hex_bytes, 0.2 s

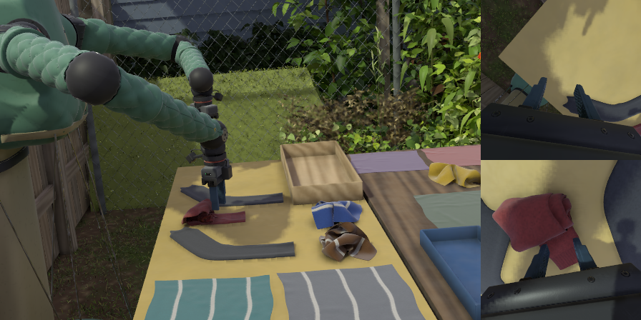R -112 630 1805, 0 100 0, 33 -1 94, 44. L -163 537 2250, 0 100 1, 61 1 -79, 50. Base. Camera 679, -2 27 96, 100 8 0

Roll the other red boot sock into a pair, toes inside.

82E7F683A7FE7FA66E9998008008008008008008B7800800800
